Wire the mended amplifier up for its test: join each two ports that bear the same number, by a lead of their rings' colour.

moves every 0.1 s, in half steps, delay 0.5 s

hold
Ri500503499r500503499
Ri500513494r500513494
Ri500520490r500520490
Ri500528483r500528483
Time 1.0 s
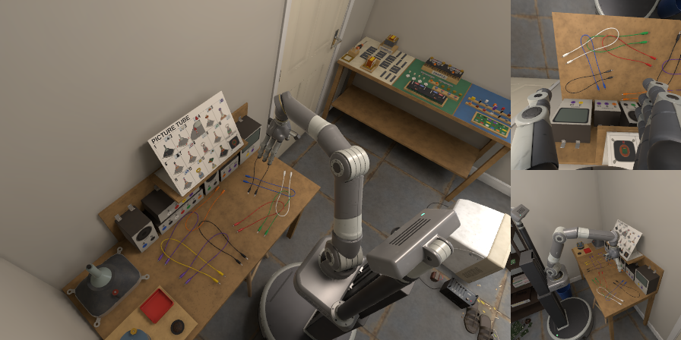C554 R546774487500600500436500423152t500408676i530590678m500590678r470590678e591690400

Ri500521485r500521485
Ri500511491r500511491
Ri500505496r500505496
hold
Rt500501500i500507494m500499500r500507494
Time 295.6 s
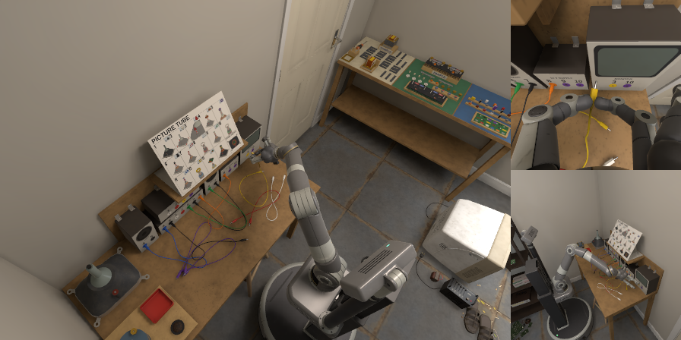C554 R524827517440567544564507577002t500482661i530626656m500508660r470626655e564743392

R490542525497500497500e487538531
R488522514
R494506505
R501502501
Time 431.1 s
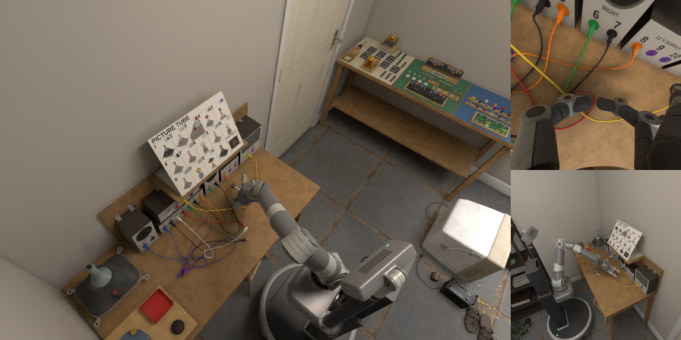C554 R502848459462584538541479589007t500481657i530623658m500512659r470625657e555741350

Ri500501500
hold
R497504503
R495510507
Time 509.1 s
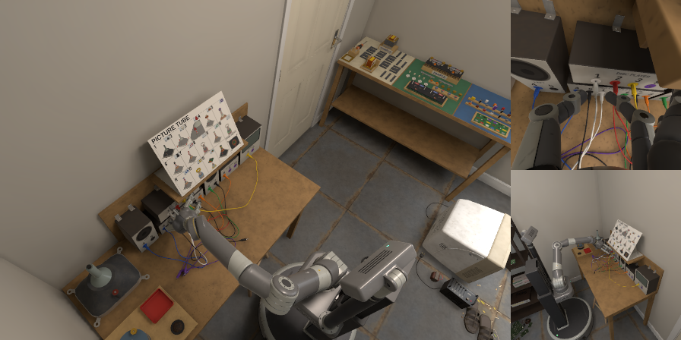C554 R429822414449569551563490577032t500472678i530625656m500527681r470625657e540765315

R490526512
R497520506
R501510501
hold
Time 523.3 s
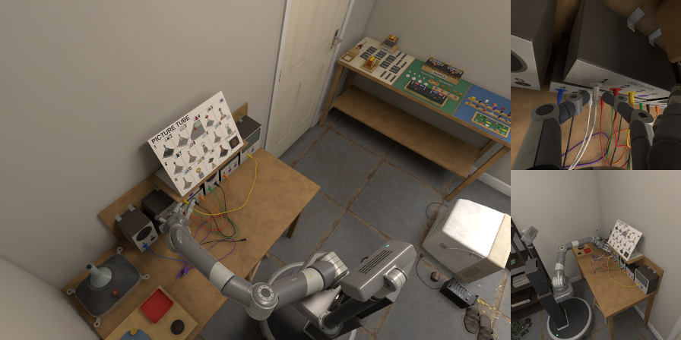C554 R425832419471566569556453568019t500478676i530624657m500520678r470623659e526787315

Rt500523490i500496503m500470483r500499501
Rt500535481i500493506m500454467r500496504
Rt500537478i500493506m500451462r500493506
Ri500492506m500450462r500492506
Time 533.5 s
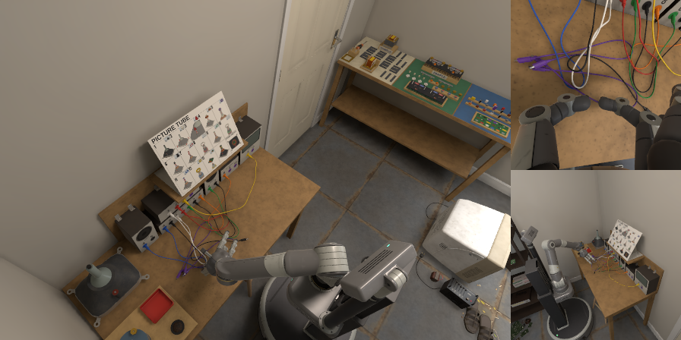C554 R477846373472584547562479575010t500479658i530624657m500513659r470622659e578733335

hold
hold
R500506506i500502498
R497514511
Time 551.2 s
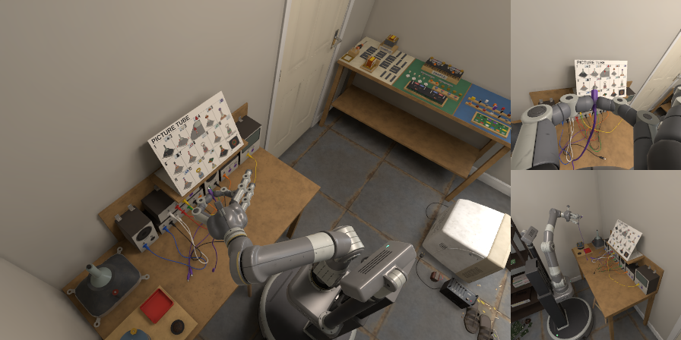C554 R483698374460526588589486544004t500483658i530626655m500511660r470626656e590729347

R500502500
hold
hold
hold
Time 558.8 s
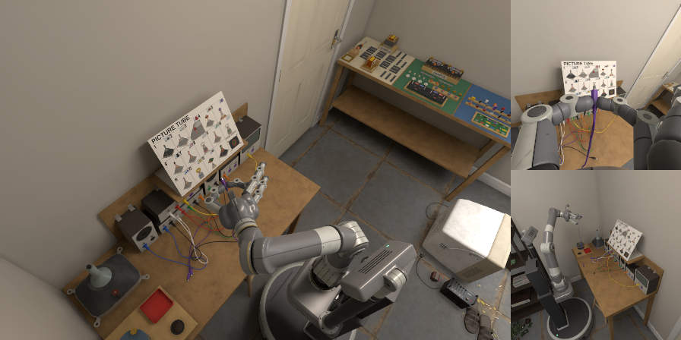C554 R491696379466526590591485539004t500483658i530626655m500511660r470626656e594728350

R501540501
R501536501
R500526500
R500518500
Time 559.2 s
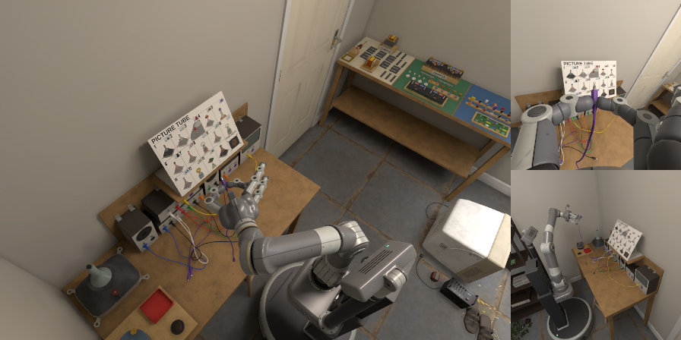C554 R491697379466526590591485539004t500483658i530626655m500511660r470626656e594728351

R500516500
R500516500
R500514500
R500512500
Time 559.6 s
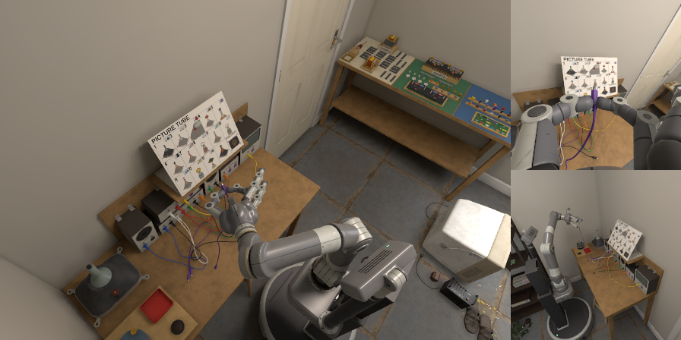C554 R491704379466525590591485539004t500483658i530626655m500511660r470626656e597727354

R501512501
R501512501
R500514500
R500514500
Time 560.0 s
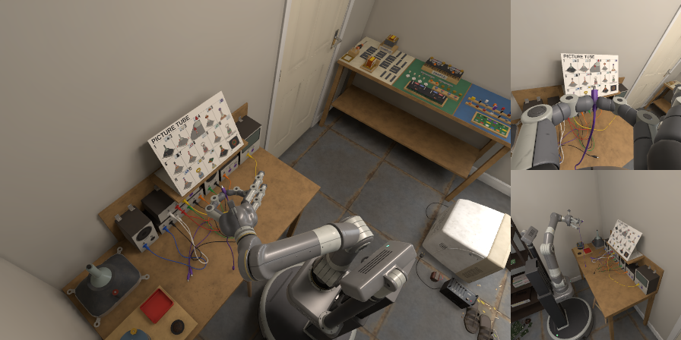C554 R491708379466525590591485539004t500483658i530626655m500511660r470626656e598727355

R501512501
R504510510
R506512521497500500500
R511522542490498498500
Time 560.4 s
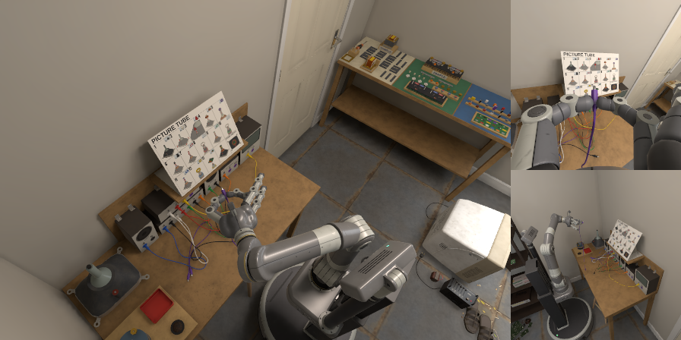C554 R491711379466525590591485539004t500483658i530626655m500511660r470626656e599727356

R513532559483498496500
R511540571478500493500
R508546574472500490500
R509546575469498490500
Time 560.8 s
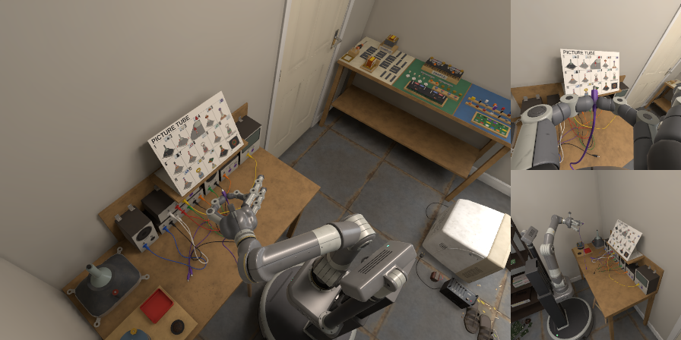C554 R491714380466526590591485539004t500483658i530626655m500511660r470626656e601727357

R511546577468496492500e516502532
R511546577471496492500
R511548577475496493500
R511554574482498495500
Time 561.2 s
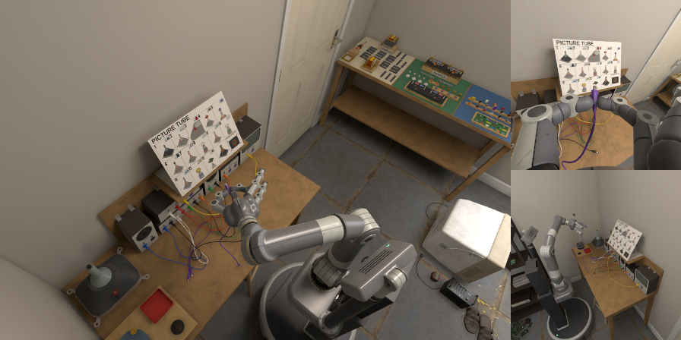C554 R494721392466536587591487540004t500483658i530626655m500511660r470626656e605727362

R511560571487498495500
R509568565
R509572560497498500500e527504508
R508576556496496501500e524502494
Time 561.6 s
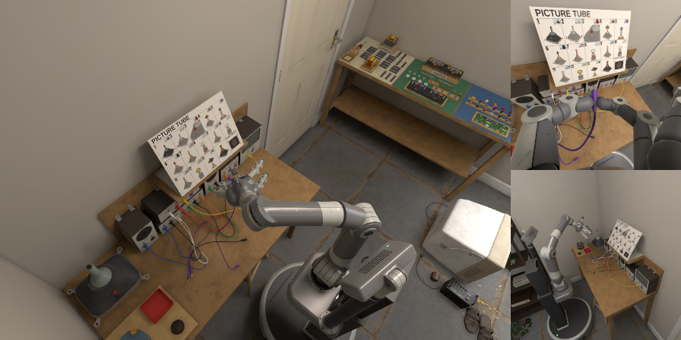C554 R495731407468555577589490544004t500483658i530626655m500511660r470626656e609727368

R508576553496496501500e520500490
R509578551496496501500e515500489
R508580550493496501500e510500493
R506582548493494501500e505500493
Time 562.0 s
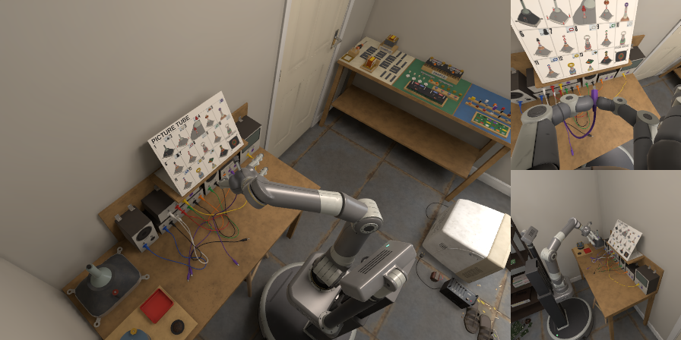C554 R497744423470566569588492547004t500483658i530626655m500511660r470626656e613728373

R506582548494492500500e500500494
R509582546494494500500
R509582546493494501500
R508582547493492501500
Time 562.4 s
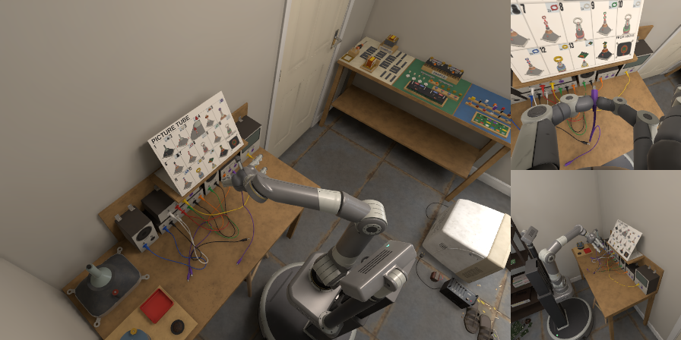C554 R499763437468568566587494549004t500483658i530626655m500511660r470626656e617728371

R508580547493492501500e480498505
R507576546493492501500e473498503
R507572543494492500500e462498497
R506556533497494500500e459496491
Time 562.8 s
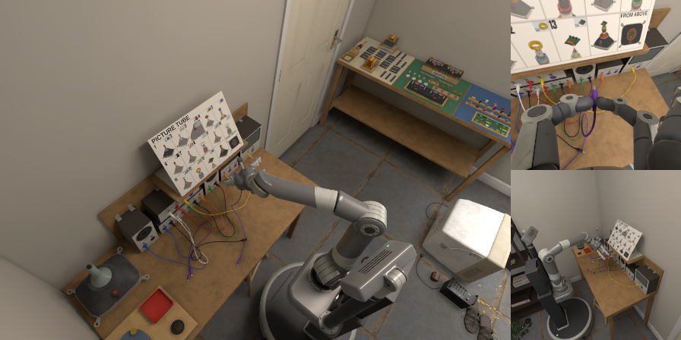C554 R500781447465571561585496553004t500483658i530626655m500511660r470626656e617728370

R502534520499496501500e465496486
R501522513497498500500e463498480
R501520513499498499500e456500473
R500518511499496499500e448500464
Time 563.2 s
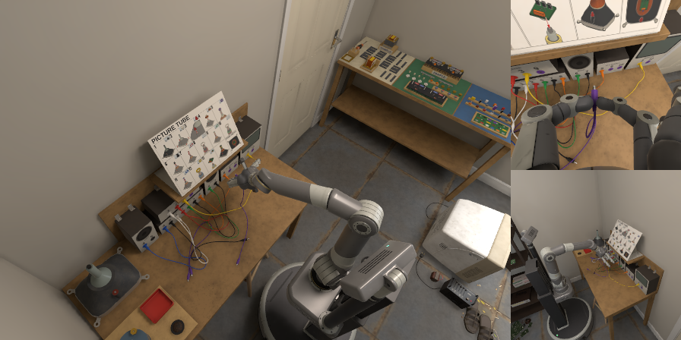C554 R502799458461574555582501557004t500483658i530626655m500511660r470626656e612728370

R504518513e438502459
R505520517499498501500e445506472
R499520514499498501500e466506493
R502524517497498500500
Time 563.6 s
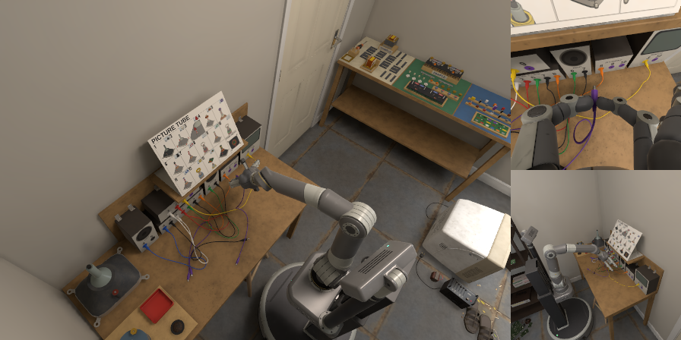C554 R503808463459576551580502560004t500483658i530626655m500511660r470626656e603727367

R502530520497496500500
R501532521497496500500
R502532523496496501500e461510511
R500534524496496501500e456512514
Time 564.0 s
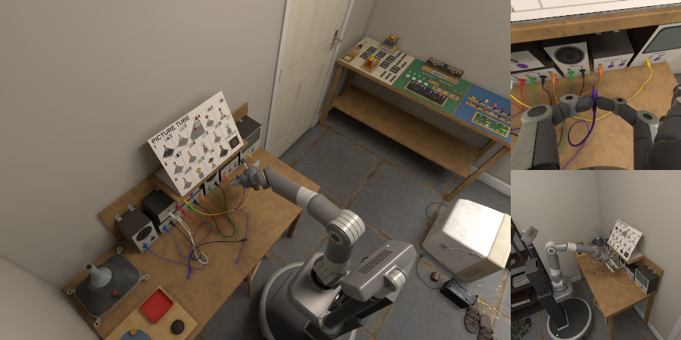C554 R503812466459576550579502562004t500483658i530626655m500511660r470626656e592728360

R501546534496496501500e445516523
R502556544494494500500e433524534
R501566551494492500500e424534545
R498568557494490500500e430540559
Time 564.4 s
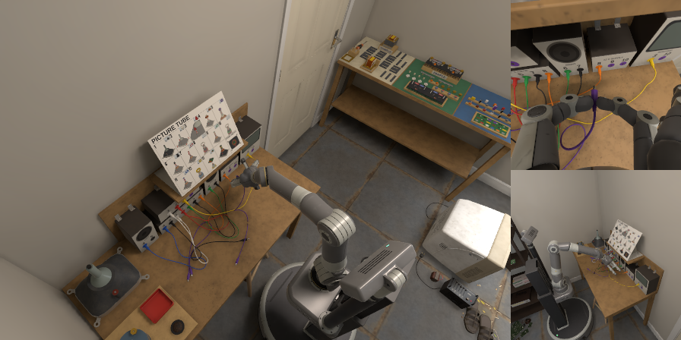C554 R503819470458577547577504563004t500483658i530626655m500511660r470626656e584729362

R494570562494490500500
R492570565493492498500
R485564560494492500500
R479558554496494501500
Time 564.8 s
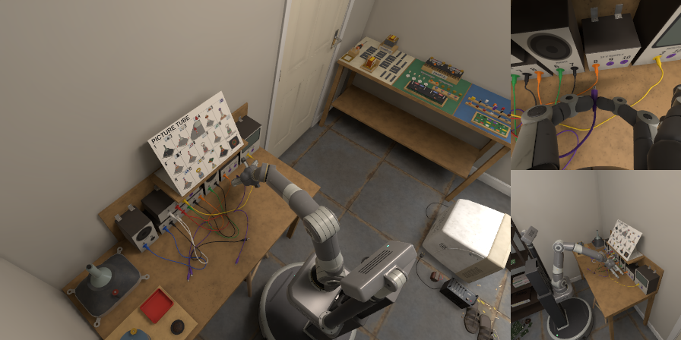C554 R503827476456579544576506565004t500483658i530626655m500511660r470626656e572733367

R481544542497496500500
R482526525
R488512511
hold
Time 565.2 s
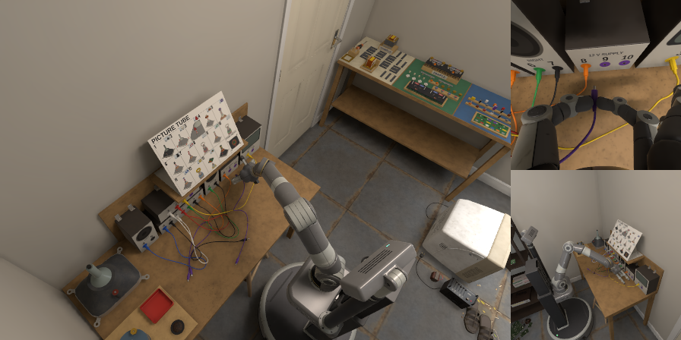C554 R502845491454582535570509570004t500483658i530626655m500511660r470626656e557743382

hold
R499498499
hold
hold
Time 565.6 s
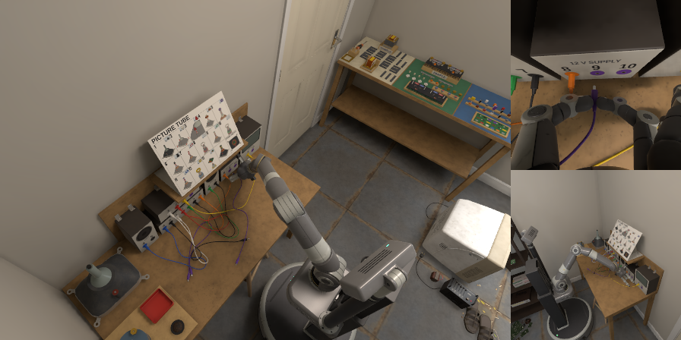C554 R497855500453583531568511573004t500483658i530626655m500511660r470626656e550752393

R499498499
hold
hold
R501500501
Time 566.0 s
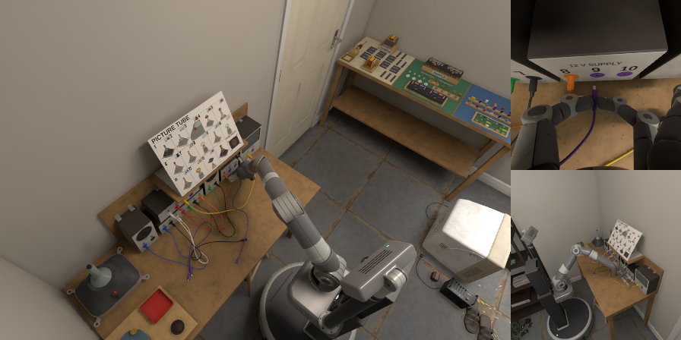C554 R497855501453582532568511573004t500483658i530626655m500511660r470626656e550753393

R498500504
R497498508
R495498510
R497498508
R497498508
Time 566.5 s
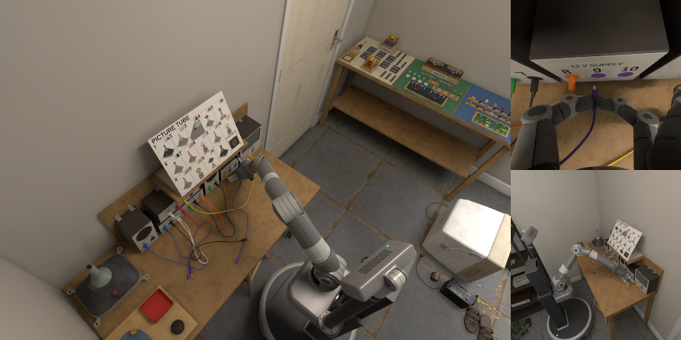C554 R496855500453582532568511573004t500483658i530626655m500511660r470626656e550753393

R495498510500502500500
R494498508
R491500505
R494500505
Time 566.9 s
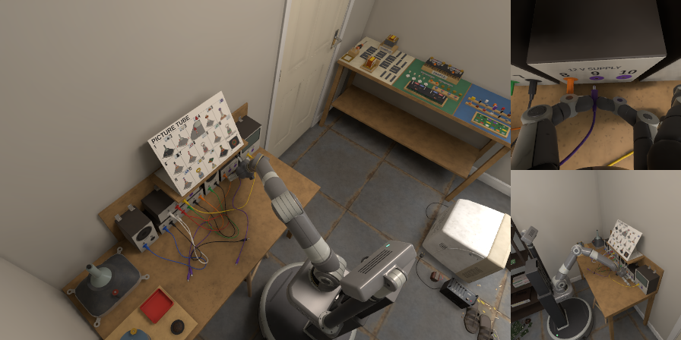C554 R496855502453583532568511573004t500483658i530626655m500511660r470626656e549754394

R494500505
hold
hold
R493500504
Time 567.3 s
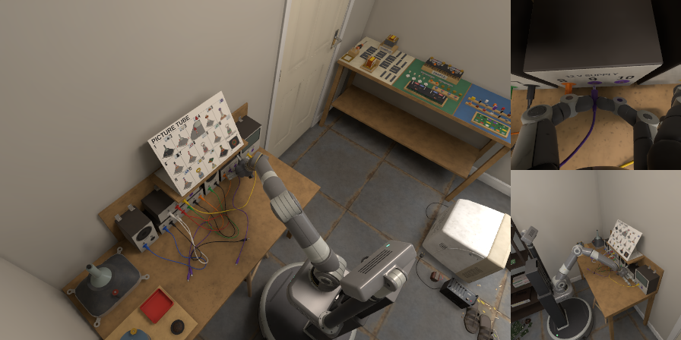C554 R495854504453583532569511572004t500483658i530626655m500511660r470626656e548755395

R490498504
R488498505
R488500505
hold
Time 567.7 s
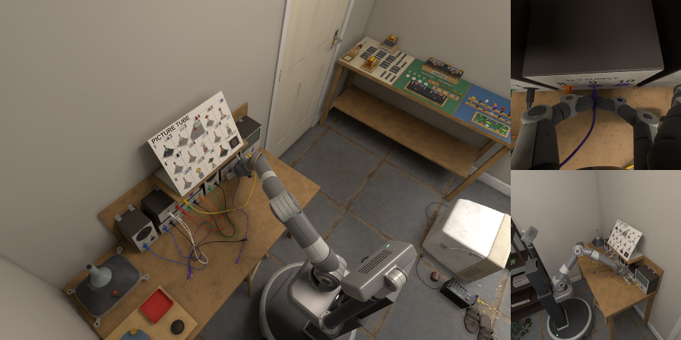C554 R494855504454583532569511572004t500483658i530626655m500511660r470626656e547756395

hold
R489502502
R487502504
R486502505
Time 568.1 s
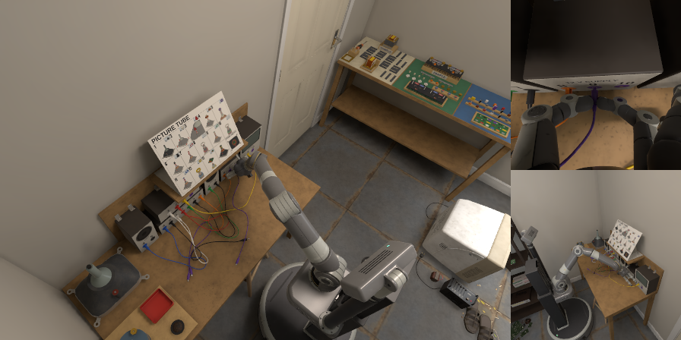C554 R493854505454583532569511572004t500483658i530626655m500511660r470626656e547756396

hold
R487504504
hold
Ri500499501r500499501
Ri500498502
Ri500498503
Rt500516490i500498502m500476484
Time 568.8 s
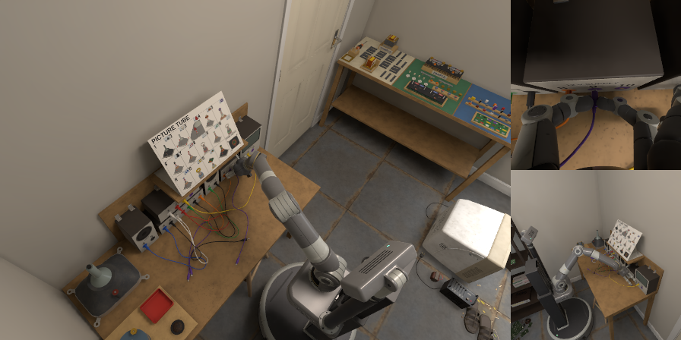C554 R493854505454583532569511572004t500484658i530626655m500511660r470626656e547757396

R494500500t500504498i500499500m500493497
R497500500t500499500i500500499m500501500r500501499
R499500501t500497500i500496504m500502500
Rt500496500i500502498m500504500
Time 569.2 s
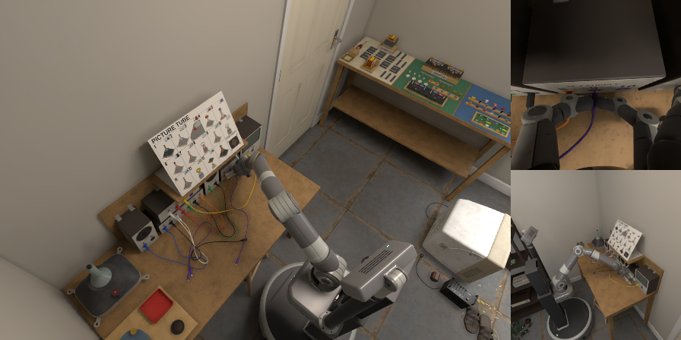C554 R492854506454583532569511572004t500483658i530627655m500511660r470625656e546757396

Rt500494500m500507500
R499498499i500499500m500509500r500499501
R506490495506496500500i500499500
R512478489513496502500i500499501
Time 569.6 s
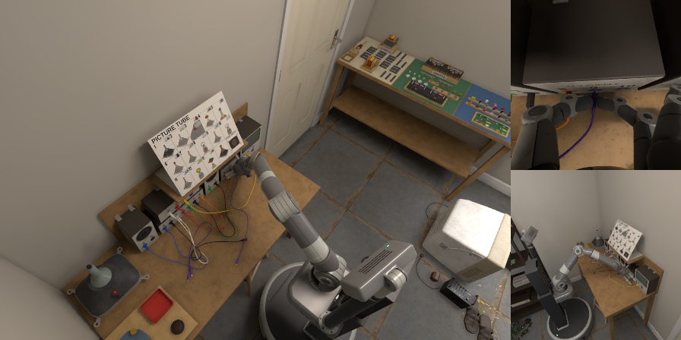C554 R492854506454582533569511571004t500483658i530625657m500511660r470625656e547757396

R516464482517498504500
R521460481518498502500
R519466485515498502500i500499501e528468469
R512480489510500502500
